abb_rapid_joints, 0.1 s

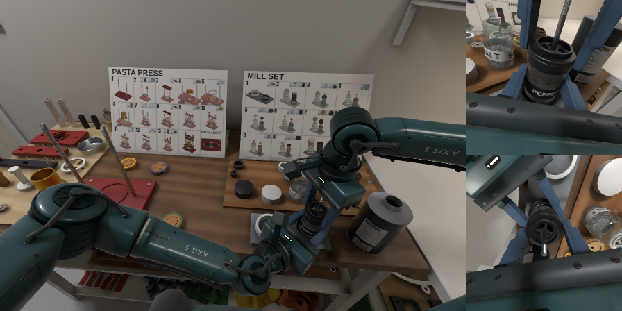R joints 83 73 -87 132 -93 89 144, 329 -274 104, 0 0 -100, 100 8 0, 55. L joints 73 -9 -122 95 -32 -48 -63, 329 -275 55, 40 -90 -18, -91 -41 1, 51. Torso joints 335. Base. Camera 112 -22 493, 74 -20 -64, -26 -97 0
T_ROB_R: MoveAbsJ [83.5,73.4,-86.8,132.2,-93.3,89.1,144.4], vmax, fine, tool0;
T_ROB_R: g_MoveTo 54.9;
T_ROB_L: MoveAbsJ [73.0,-9.2,-122.0,94.8,-31.7,-47.9,-63.5], vmax, fine, tool0;
T_ROB_L: g_MoveTo 51.0;
Set_torso [334.8];
Set_base [0.0,0.0,0.0];

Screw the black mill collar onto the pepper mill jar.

T_ROB_R: MoveAbsJ [83.4,73.5,-86.8,132.1,-93.4,89.0,145.9], vmax, fine, tool0;
T_ROB_R: g_MoveTo 45.4;
T_ROB_L: MoveAbsJ [72.6,-9.7,-121.9,95.0,-30.5,-49.7,-64.4], vmax, fine, tool0;
T_ROB_L: g_MoveTo 41.1;
